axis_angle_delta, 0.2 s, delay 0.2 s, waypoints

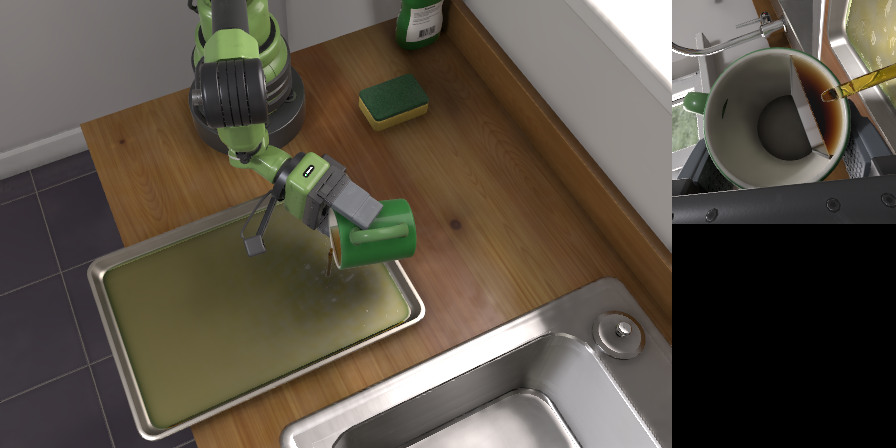R 250 -199 103, 95 -24 -19, -16 14 -98, 78. Camera 370 -639 856, -17 49 -85, 94 33 0

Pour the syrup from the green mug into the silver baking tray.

position: -0.4 -0.2 -0.4; rotation: 0.45 -0.81 -0.38 8.6; gripper: 6.8
